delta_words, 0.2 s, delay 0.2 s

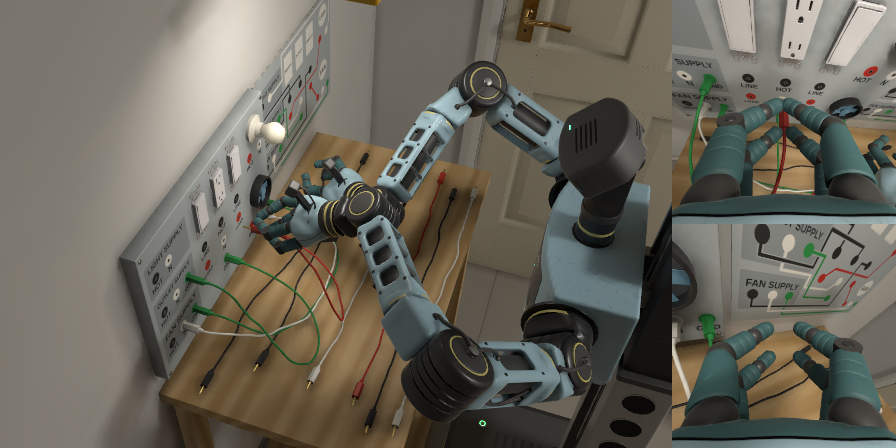R -34 1032 1149, -55 33 77, 68 -35 64, 19, tips 19 -18 131, 19 18 131, -19 18 131, -19 -18 131. L -115 925 905, -80 48 37, 34 -15 93, 0, tips 19 5 131, 19 -7 131, -19 -9 131, -19 10 132. Base. Camera 1169, 0 71 70, 100 0 0

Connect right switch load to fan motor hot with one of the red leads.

R right 15 down 14 away 70 tipnear 7 cw 19 tipleft 6 close 1t500500500i500500500m500500500r500500500 L right 7 down 16 away 19 tipaway 1t500496498i500506497m500508497r500490496
